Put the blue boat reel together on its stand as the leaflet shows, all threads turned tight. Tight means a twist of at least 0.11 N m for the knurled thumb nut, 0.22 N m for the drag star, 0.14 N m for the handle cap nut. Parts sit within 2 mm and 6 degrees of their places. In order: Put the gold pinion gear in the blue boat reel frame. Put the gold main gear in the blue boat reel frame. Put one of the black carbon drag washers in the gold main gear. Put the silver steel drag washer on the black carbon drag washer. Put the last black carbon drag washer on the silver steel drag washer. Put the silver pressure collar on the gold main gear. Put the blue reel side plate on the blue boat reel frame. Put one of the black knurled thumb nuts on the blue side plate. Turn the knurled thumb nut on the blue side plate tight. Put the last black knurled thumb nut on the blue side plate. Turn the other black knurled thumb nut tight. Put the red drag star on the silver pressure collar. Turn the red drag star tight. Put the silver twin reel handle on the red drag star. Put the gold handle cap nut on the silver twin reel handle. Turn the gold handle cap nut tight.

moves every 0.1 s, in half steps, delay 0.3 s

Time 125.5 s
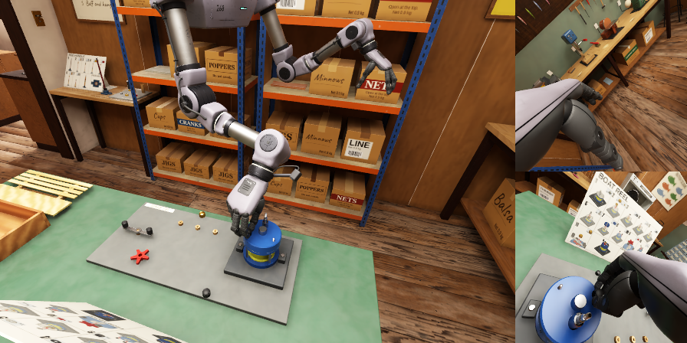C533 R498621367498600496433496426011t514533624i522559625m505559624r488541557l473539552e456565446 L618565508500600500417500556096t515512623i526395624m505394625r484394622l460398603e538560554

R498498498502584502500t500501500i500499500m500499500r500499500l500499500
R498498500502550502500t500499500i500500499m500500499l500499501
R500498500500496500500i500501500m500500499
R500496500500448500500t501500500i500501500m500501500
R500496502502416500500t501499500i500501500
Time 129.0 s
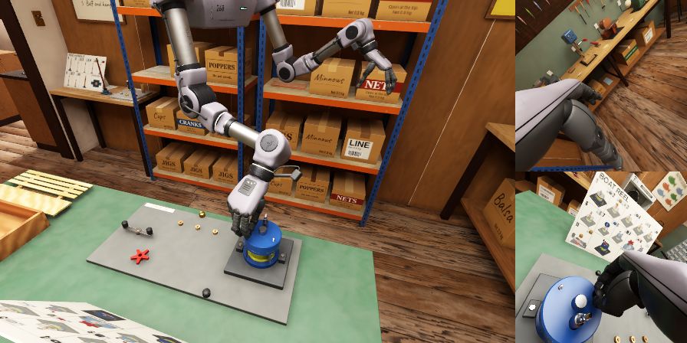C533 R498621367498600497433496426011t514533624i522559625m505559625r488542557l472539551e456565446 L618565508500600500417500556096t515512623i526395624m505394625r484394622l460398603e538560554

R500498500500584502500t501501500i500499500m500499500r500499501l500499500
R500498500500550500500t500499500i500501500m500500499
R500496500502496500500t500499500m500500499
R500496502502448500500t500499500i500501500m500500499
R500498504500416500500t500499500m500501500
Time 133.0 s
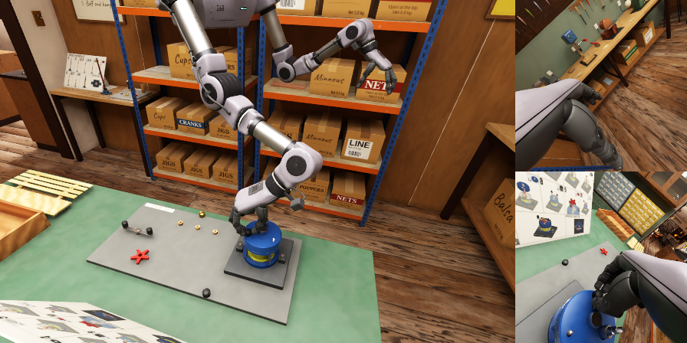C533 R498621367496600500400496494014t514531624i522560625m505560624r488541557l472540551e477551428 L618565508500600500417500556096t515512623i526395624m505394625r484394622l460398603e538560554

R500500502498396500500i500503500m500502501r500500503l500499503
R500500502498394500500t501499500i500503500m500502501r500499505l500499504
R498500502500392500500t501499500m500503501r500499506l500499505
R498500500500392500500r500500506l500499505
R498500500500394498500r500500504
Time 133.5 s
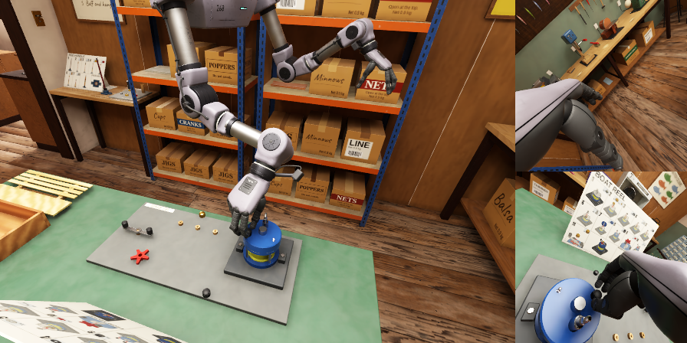C533 R498620367497600497437496422018t514529624i522562625m505562624r488541558l472539552e457564446 L618565508500600500417500556096t515512623i526395624m505394625r484394622l460398603e538560554

R498502500500394496500l500499503
R498504500500400496500t500502500i500499500m500498500r500500501
R500504498500420498500t500504500i500497500m500496500
R502504498500442498500
R500502500500472498500t500504500i500497500m500496500
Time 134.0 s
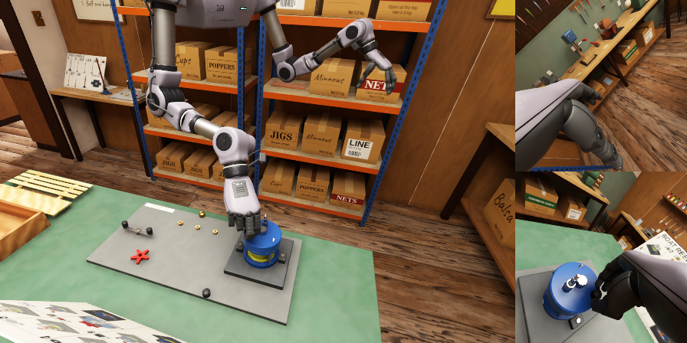C533 R498621368500600496540496408022t515528624i522565625m505565625r489540565l473538559e431566449 L618565508500600500417500556096t515512623i526395624m505394625r484394622l460398603e538560554

Rt500499500i500497500m500496500
Rt500498500i500497500
Rt500501500i500501500m500501500
R500502500502510498500t501509498i500498499m500498499r500500499l500500499
R500502500502532500500t501515496i500496498m500496497r500500497l500500497
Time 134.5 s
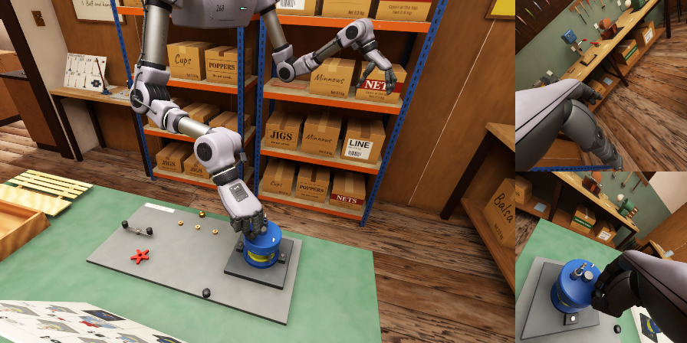C533 R498621368502600496569495428015t515531624i522562625m505560625r489540566l473537560e421563442 L618565508500600500417500556096t515512623i526395624m505394625r484394622l460398603e538560554

R502502500500558500500t501515495i500494498m500494497
R504500498500584500500t501515495i499493498r500500497
R502500498500598500500t502515495m500495498r500500497l500500498
R502500498498604502500l500500498
R502500498498606502500t503515495r500500497l500500498
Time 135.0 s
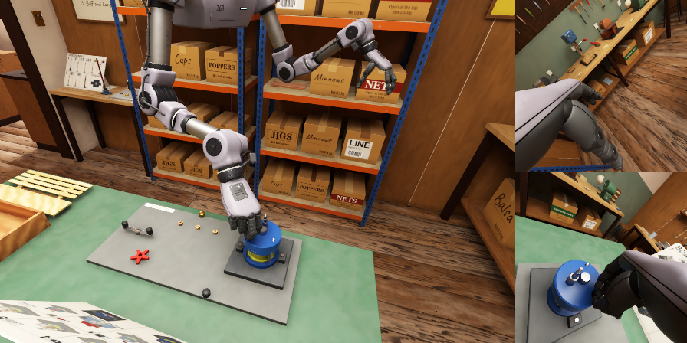C533 R498621368502600497543496410011t514533624i522560624m505558624r489540563l473537557e426565446 L618565508500600500417500556096t515512623i526395624m505394625r484394622l460398603e538560554

R502500498498606502500r500501497l500500498
R502500496500608502500
R502500496500606502500m500494498r500501498l500501498
R500498496500606502500
R500498498500606502500t504515495r500501498l500501498
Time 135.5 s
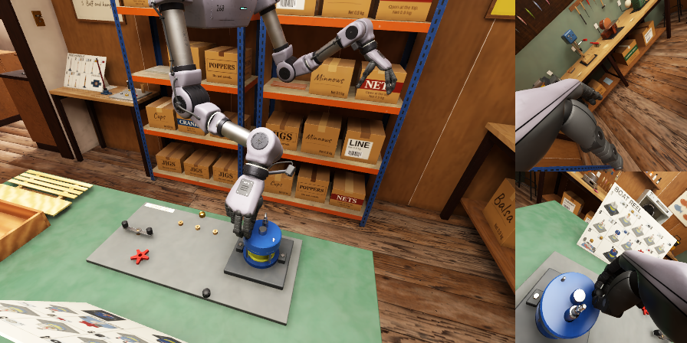C533 R498622368498600496449496414011t514533624i522560625m505558624r488541559l473537554e450566449 L618565508500600500417500556096t515512623i526395624m505394625r484394622l460398603e538560554

R500500498502600502500t502509498i500496499m500496499r500501499l500500499
R498498498502582500500t500501500i500499500m500499500r500500501l500500501
R498498498500548500500t500499500i500501500m500501500l500499501
R500498498500498502500
R500496500502450500500t501500499m500501499
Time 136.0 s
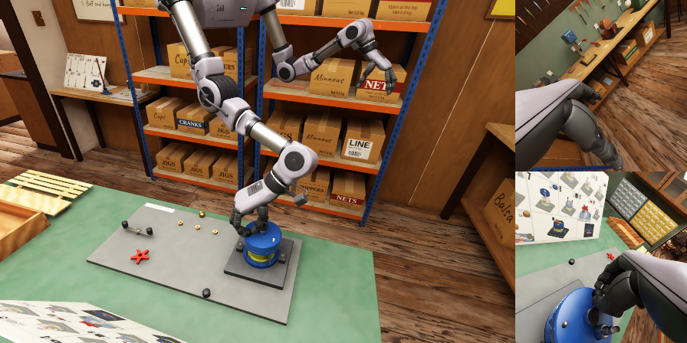C533 R498621367496600499400496492011t514533624i522560625m505559625r488542556l473538552e474554432 L618565508500600500417500556096t515512623i526395624m505394625r484394622l460398603e538560554

R500496502502416500500t500499500i500501500m500501499
R500496500500400500500t500498500i500502500m500502499
R500498502500396500500i500501500
R498498502498394500500i500502500m500503500r500499502l500500502
R498500502498396500500t501499500m500502501r500499505l500500504
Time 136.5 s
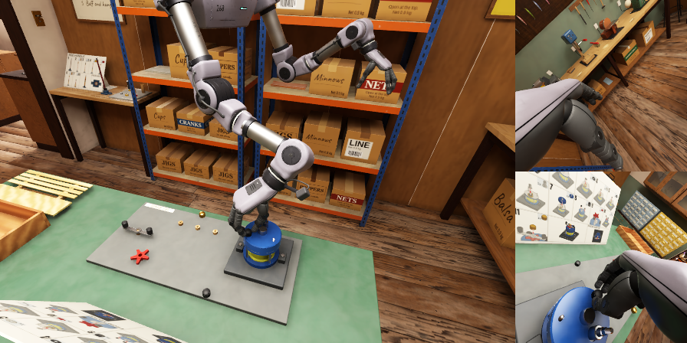C533 R498620367496600499408496461015t514531624i522562625m505561624r488542558l473537553e471557435 L618565508500600500417500556096t515512623i526395624m505394625r484394622l460398603e538560554

R498502502500394500500i500502500m500502501r500499506l500500505
R500500500500394498500t501499501r500499505l500500504
R498500500500396498500r500500503l500500503
R498504500500396498500r500500502
R500506500500402496500t500502500i500499500m500498500
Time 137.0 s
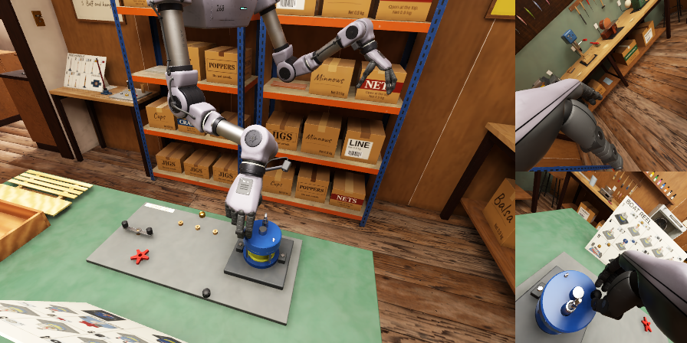C533 R498620367498600497474496404020t515529624i522564625m505564625r489540562l473537556e447567450 L618565508500600500417500556096t515512623i526395624m505394625r484394622l460398603e538560554

R500504500500418496500t500506500i500497501m500496501
R500502498500444498500
R500502498500474498500t500501500i500496500m500495500
Rt500503499i500499499m500499499
Rt500508497i500497498m500497498r500500499l500500499
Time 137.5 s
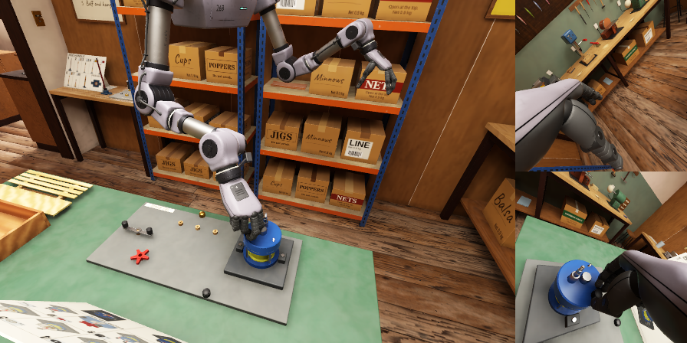C533 R498621368502600496564496423017t515531625i522563625m505562626r489540566l473537559e424564445 L618565508500600500417500556096t515512623i526395624m505394625r484394622l460398603e538560554

Rt501515495i500495498m500495497r500500497l500500498
R500500498502510500500t501519494i499493498m500493497l500500497
R502500498502532500500r500500497
R502500498500558500500i499492498r500500497l500500498
R502500498500584500500l500500498
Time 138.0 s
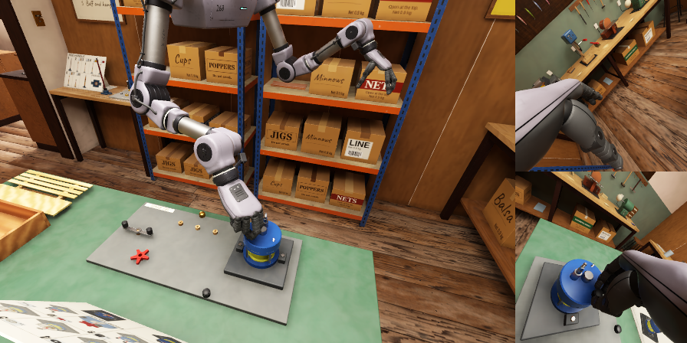C533 R498621368503600496569495428013t516532624i522561624m505559624r489540565l473537558e421563442 L618565508500600500417500556096t515512623i526395624m505394625r484394622l460398603e538560554

R502502498500600500500r500500497l500500498
R502502498498604500500t503516495r500501497l500500498
R502500498498608502500
R500500498500608502500r500501498l500501498
R500500498500608502500
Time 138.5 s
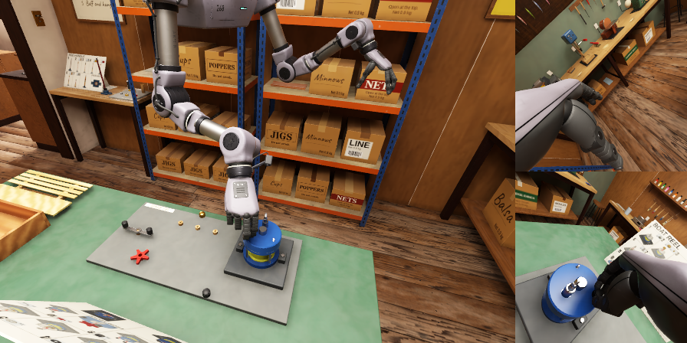C533 R498621368501600497516497401011t514533624i522560625m505559624r489540560l473537555e434567450 L618565508500600500417500556096t515512623i526395624m505394625r484394622l460398603e538560554

R500500498500608502500r500501498l500501498
R500500498500608502500
R500500498500608502500
R500500498500600502500t502510497i500496498m500496498
R498500498500586502500t500502500i500499500m500499500r500500501
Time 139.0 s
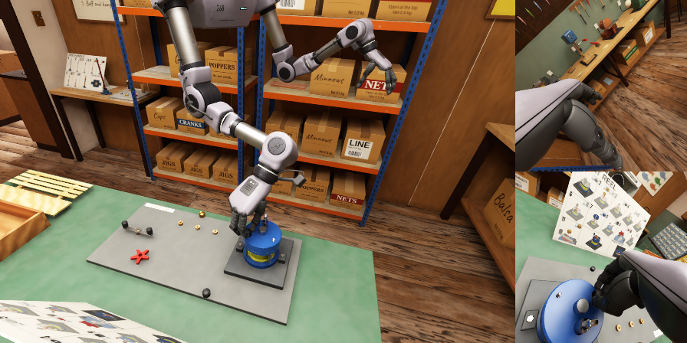C533 R498621367498600497426496432011t515533624i522560625m505559624r488542557l473538552e461563443 L618565508500600500417500556096t515512623i526395624m505394625r484394622l460398603e538560554

R498498500502550500500t500499500i500501500m500500499l500500501
R500496500502496500500m500501500
R500498502502448500500t501499500i500501500
R500498502500416500500i500501500m500501500
R500496502498402500500t500497500i500503500m500503500
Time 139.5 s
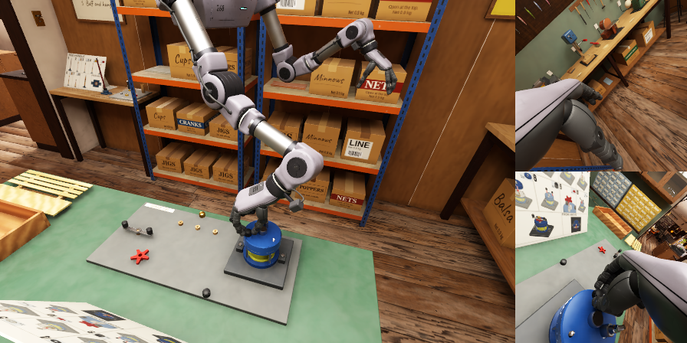C533 R498621367496600500400496505013t514532625i522561625m505560625r488542557l473539552e478551427 L618565508500600500417500556096t515512623i526395624m505394625r484394622l460398603e538560554

R500496502498396502500t500497500
R500500502500396500500r500499502l500499501
R498500500500394500500m500502500r500499505l500499504
R498500500498396500500i500501500r500498506l500499505
R498500502498394498500r500499506l500500505
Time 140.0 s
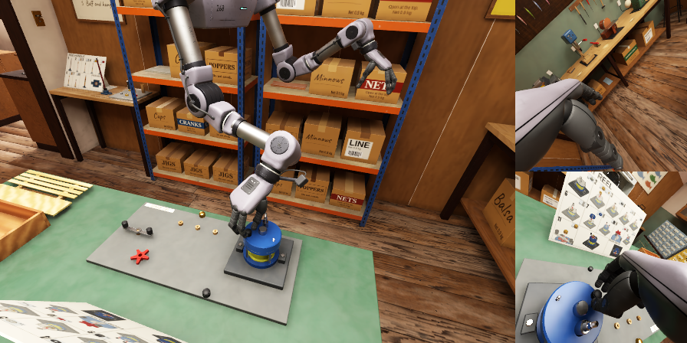C533 R498620367496600498423496436019t514530624i522564625m505563625r488542557l473539553e462562443 L618565508500600500417500556096t515512623i526395624m505394625r484394622l460398603e538560554

R498500500500396498500r500499504
R498502500500394498500m500500501r500500503l500500502
R500504500500400498500t501504500i500498501m500498501
R500506500500420496500t501506500i500496500m500496500
R500504498502446496500i500495500m500495500
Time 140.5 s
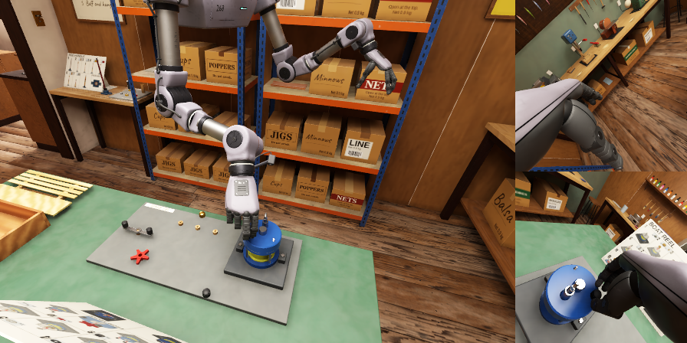C533 R498620367499600496522496402022t514528624i522565625m505565625r489540565l473538558e436567450 L618565508500600500417500556096t515512623i526395624m505394625r484394622l460398603e538560554

R500502498502472498500t500500499i499494500m500494500
Rt500505498i500498499m500499499
Rt500511496i500496498m500498498r500500498l500500498
Rt501518495i500495498m500496497r500500497
Rt501518495i500494498l500500497
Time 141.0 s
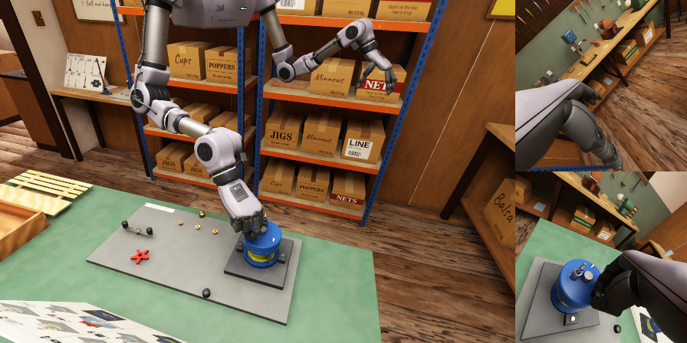C533 R498621368502600496569496428014t515531625i522560626m505559626r489540566l473537559e422563442 L618565508500600500417500556096t515512623i526395624m505394625r484394622l460398603e538560554

Rt501516495m500495498r500500497
R502500498500520500500i499493498r500500497l500500498
R502500498500546500500l500500498
R502500498500572500500r500500497l500500498
R500500496500592500500t502515495l500501498
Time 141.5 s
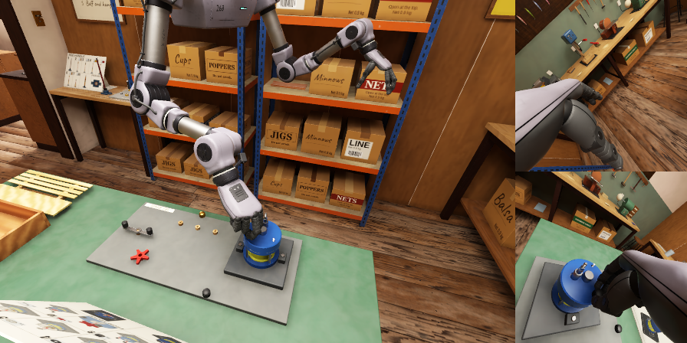C533 R498621368502600497567496426012t515533624i522560625m505559624r489540562l473537556e421563442 L618565508500600500417500556096t515512623i526395624m505394625r484394622l460398603e538560554

R500500496498604500500
R500500496498606502500t503515495r500501498l500501498
R500500496498606502500
R500500498500606502500
R498500498500608502500r500501498l500501499
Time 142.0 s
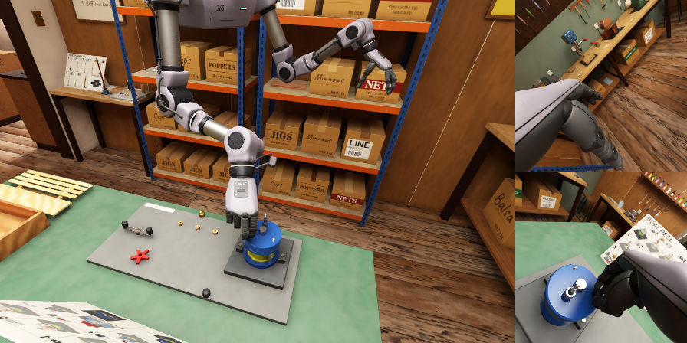C533 R498621368500600496496496400011t515533624i522560625m505560624r489540559l473538553e437567450 L618565508500600500417500556096t515512623i526395624m505394625r484394622l460398603e538560554

R498500498500610502500
R498500498500606502500
R498500498500606502500t502513496r500501500l500501499
R498498500502592502500t501505498i500498499m500498499
R498498500502572502500t500499500i500501500m500499500r500500501l500499500
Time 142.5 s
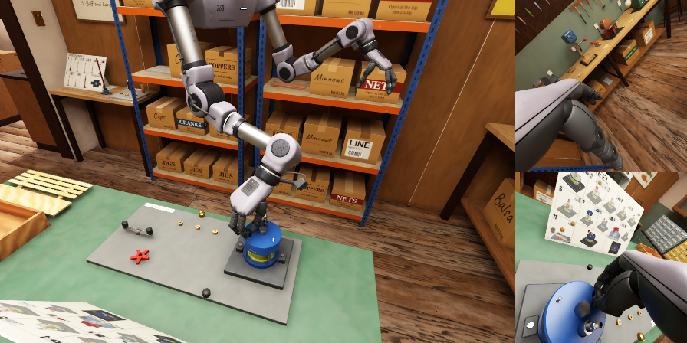C533 R498622367497600498414496449011t515534624i522560625m505560624r488542556l472539552e463562442 L618565508500600500417500556096t515512623i526395624m505394625r484394622l460398603e538560554

R498498500502526502500m500501500r500499500l500499501
R500496502500472500500i500501500
R500496504500430500500t501500500i500501500m500501499
R500496502500406500500t500498500i500503500m500502500
R498498500500394500500t500497500
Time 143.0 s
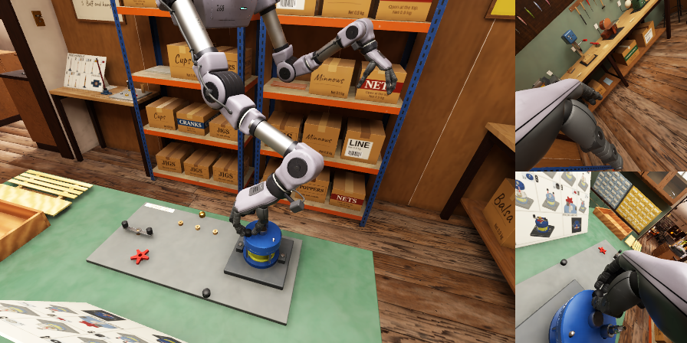C533 R498621367495600500400495504014t514532624i522561625m505561625r488542556l472539551e478550427 L618565508500600500417500556096t515512623i526395624m505394625r484394622l460398603e538560554

R498498502500392500500i500503500m500502500r500499503l500499502
R500498502498394500500i500502500m500502500r500499505l500499504
R500498502498394500500r500498506l500499505
R498500502498394500500m500502501r500499506l500499505
R498500500500392498500r500500505
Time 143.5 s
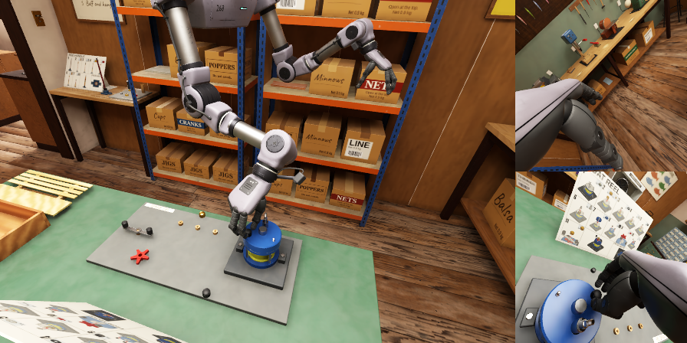C533 R498620367497600498430496429019t515529624i522564625m505563625r488541556l473539552e460563444 L618565508500600500417500556096t515512623i526395624m505394625r484394622l460398603e538560554

R498502500500396498500l500500502
R500502498500396498500m500499500r500500502l500500501
R500504500500412498500t500504500i500496500m500496500l500500501
R500504498500430496500m500495500
R500502500500458496500i500495500m500495500
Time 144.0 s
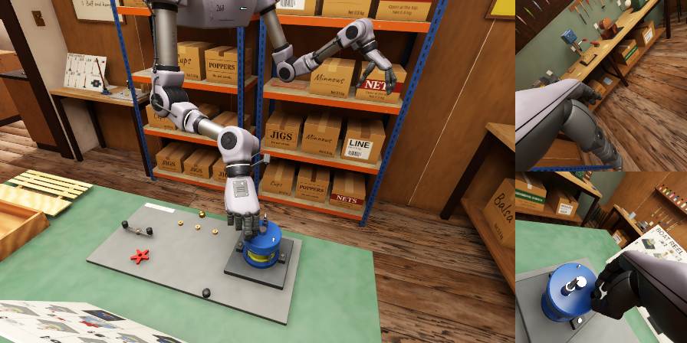C533 R498621368500600496532497405022t515529624i522565625m505565625r489540565l473538559e433567449 L618565508500600500417500556096t515512623i526395624m505394625r484394622l460398603e538560554

R500500498500484498500t500499500m500498500
Rt500504499m500499499
Rt501510497i500496498m500497498r500500498l500500498
Rt502517495i500494498m500494497r500500497
R500500500500520500500l500500497
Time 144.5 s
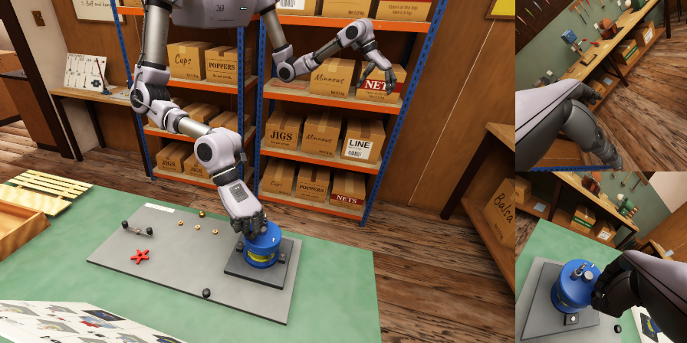C533 R498621368502600496569496427015t515531624i522561625m505560625r489540566l473537559e422563442 L618565508500600500417500556096t515512623i526395624m505394625r484394622l460398603e538560554

R500500500500546500500i499493498m500494498r500500497
R502500500500572500500t501515495i499492497r500500497l500500498
R502500498500592500500l500500498
R502500498498604500500r500500497l500500498
R502500498498606502500
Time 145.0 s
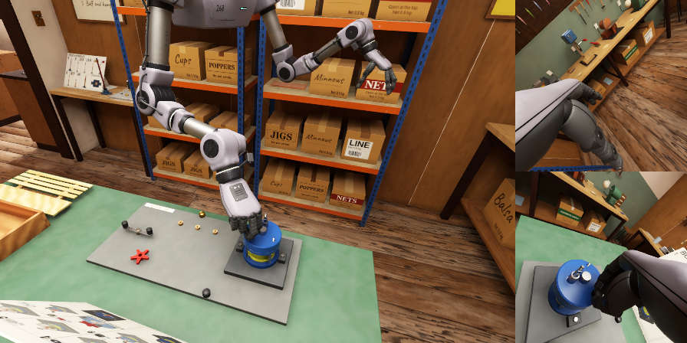C533 R498621368502600497550496414011t515533624i522560625m505559624r489540562l473537556e424565445 L618565508500600500417500556096t515512623i526395624m505394625r484394622l460398603e538560554

R500500498500606502500r500501497l500501498
R500500498500604502500
R500500498498608502500
R500500500500606502500t503515495r500501499l500501498
R500498498500608502500
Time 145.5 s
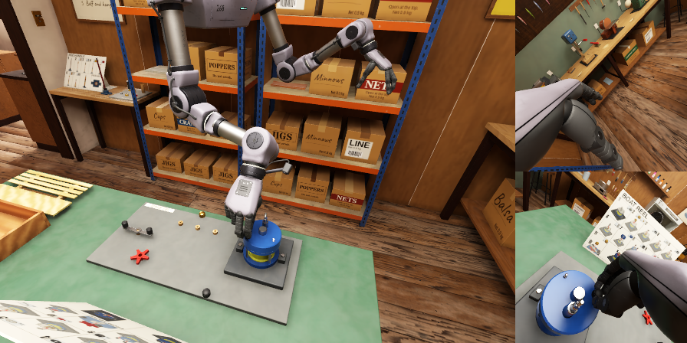C533 R498622367499600497457497410011t514533624i522560625m505558624r488540558l473538554e448566449 L618565508500600500417500556096t515512623i526395624m505394625r484394622l460398603e538560554

R498498498500606502500t503513496i500494498r500501499
R498498500502592502500t502506499i500498499m500498499l500500501
R498498502502572502500t501500500i500501500m500499500r500499501
R498498502502524502500t501499500m500500499r500499501l500499501
R500498500502470500500i500501501m500501500
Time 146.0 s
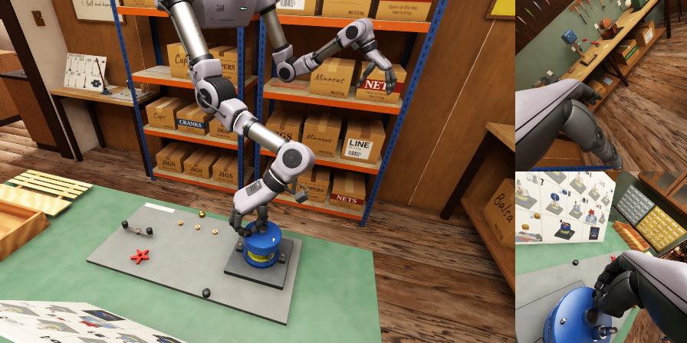C533 R498622367496600499401496485011t513533624i522559624m505559625r488542556l472539551e472556434 L618565508500600500417500556096t515512623i526395624m505394625r484394622l460398603e538560554

R500498502500428500500t501500499i500501500
R500496502500406500500t500498500i500503500m500502500
R500498502500398500500t500498500
R500498502500394500500i500502500m500502500l500500501
R498498502498396500500t501499500i500501500m500503500r500499504l500500503
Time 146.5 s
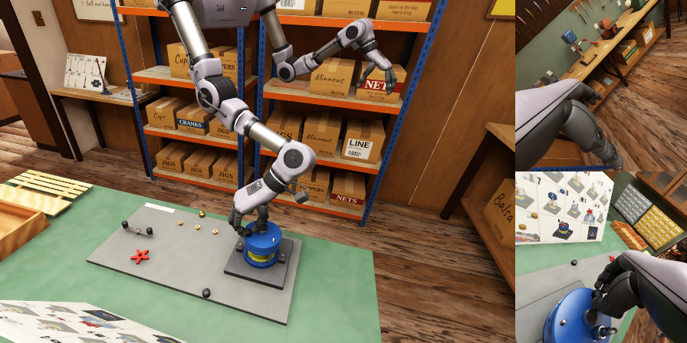C533 R498621367496600499405496470015t514531624i522561625m505561625r488541557l473538552e473555433 L618565508500600500417500556096t515512623i526395624m505394625r484394622l460398603e538560554

R498498500498392500500i500501500r500499506l500499505
R498500500498392498500t501499501i500502501l500499505
R500500500500392498500m500501501r500500505
R498502500500396498500l500500502
R500504500500396498500t501501500i500498500r500500503
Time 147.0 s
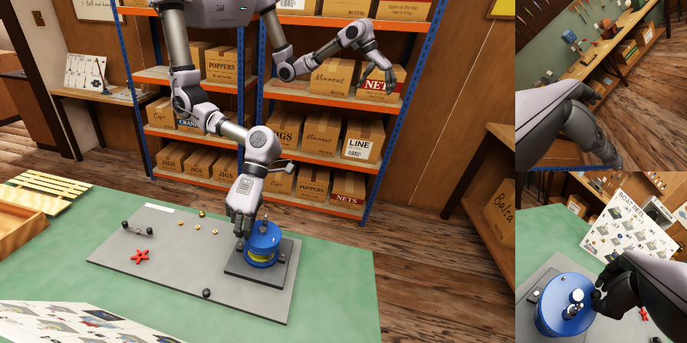C533 R498620367498600496473496404020t514529624i522564625m505564625r489540562l473538556e449566449 L618565508500600500417500556096t515512623i526395624m505394625r484394622l460398603e538560554

R498504500500412498500t501505500i500495500m500496500l500500501
R500502500500432496500t500506500i499494500m500494500
R500502500500458496500i499494500
R500500500500484498500t500502499i500498499m500499499
Rt501508497i500495498m500498498r500500498l500500499
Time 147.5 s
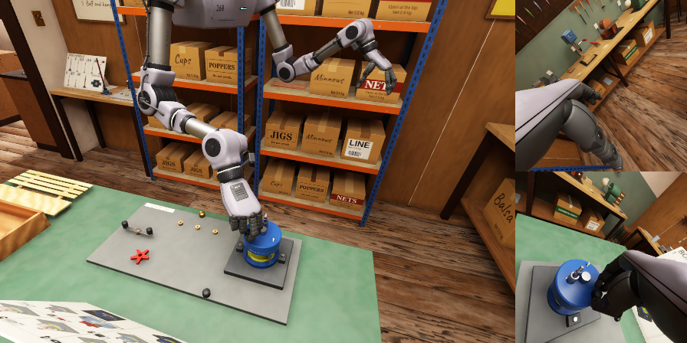C533 R498621368501600496559496419017t515531625i522563626m505563626r489540566l473537559e425565446 L618565508500600500417500556096t515512623i526395624m505394625r484394622l460398603e538560554

Rt501515495i499493497m500495497r500500497l500500497
R500500498t502519494i499490497m500493497
R500500498500520500500t503526489i499486494m500489495r500500497
R500500498500546500500r500500497l500500498
R502500498500572500500t502523491i499486495m500491496l500500498
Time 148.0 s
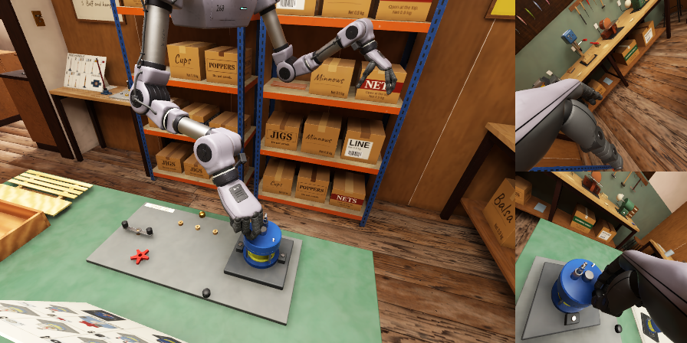C533 R498622368503600497569496428012t515533624i522560625m505560624r489540564l473537558e421563442 L618565508500600500417500556096t515512623i526395624m505394625r484394622l460398603e538560554

R502500496500594500500t503519493i499489497m500492497r500500497l500500498
R500500498498600500500t504521492l500500498
R500500498498598502500t506523491i499489496m500491496r500501497l500501498
R498500498500586502500t507524491m500490496l500501498
R498500498500570502500t509520493i499491496m500491496r500501498l500501498
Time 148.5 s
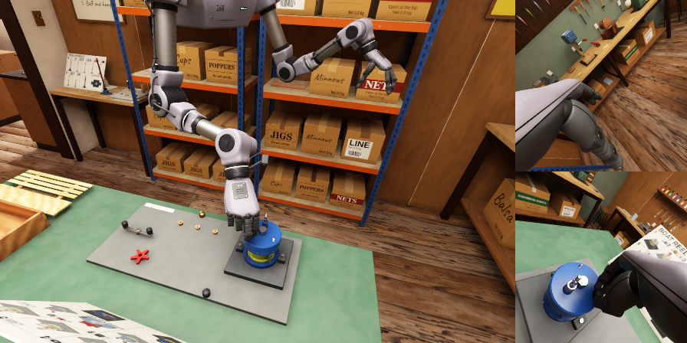C533 R498622368501600496516496401010t512533624i521558625m505559625r489540560l473537555e432566449 L618565508500600500417500556096t515512623i526395624m505394625r484394622l460398603e538560554

R498500498500564502500t510521493r500501498
R498500498500564502500i499491497l500501499
R498500500500564502500t509520493r500501499
R496500500500562500500
R498500500500554500500
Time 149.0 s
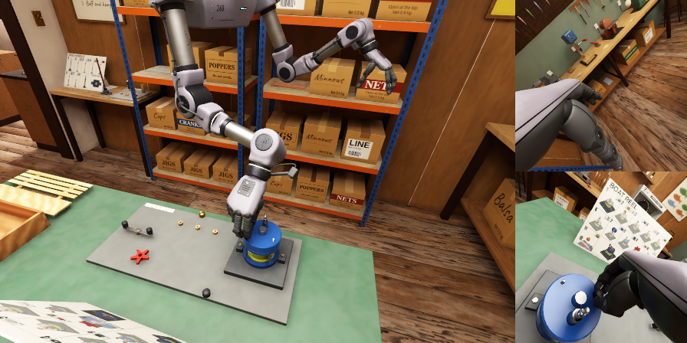C533 R499622367498600496446496416010t512533624i521558625m505560625r488541557l473538552e453566448 L618565508500600500417500556096t515512623i526395624m505394625r484394622l460398603e538560554

R496500502502544502500t506520493i499493497r500501500l500501499
R496500504502528502500
Rt502518494
R496502506
hold
